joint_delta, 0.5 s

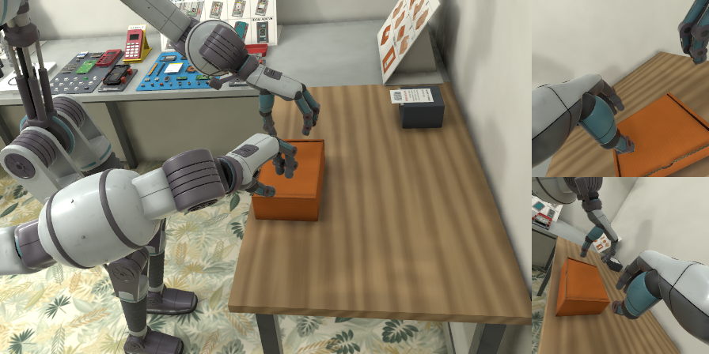R joints 11 39 -1 112 85 -58 -50, 571 -240 935, 26 37 -89, 48 76 45, 28, tips 22 34 153, 30 82 154, 6 82 154. L joints 38 26 -54 120 -1 -84 55, 587 -20 914, 19 -3 -98, -98 8 -19, 65, tips 21 -1 154, 30 -87 154, 6 -87 154. Torso joints 551. Base. Camera 717 -963 1531, -18 76 -62, 98 13 -11

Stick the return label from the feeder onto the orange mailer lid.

R585513414484456434522488t500503500i500497500m499498500 L448610546470395739570481t500479499i500500500m500500500 B500500500
